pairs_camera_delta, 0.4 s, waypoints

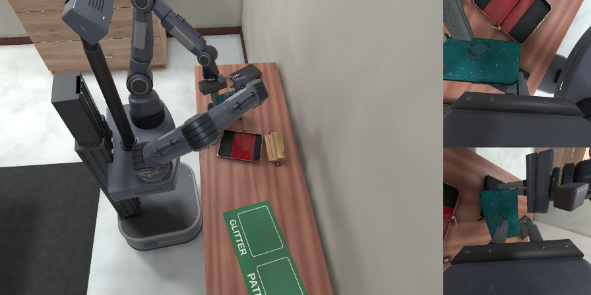R 56 -231 1380, -31 -15 94, -31 -92 -25, 40. L -23 -192 1457, 14 77 62, -90 36 -24, 2. Base. Camera 1210, 1 -55 -84

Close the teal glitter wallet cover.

R: position x=+31 y=+30 z=-25 rotation rx=-2.4 ry=+1.9 rz=-9.3 grip=-18 | L: position x=+23 y=+0 z=+3 rotation rx=+0.0 ry=-5.6 rz=-8.4 grip=-2 | base forward=+0 left=+0 turn_left=+0.0
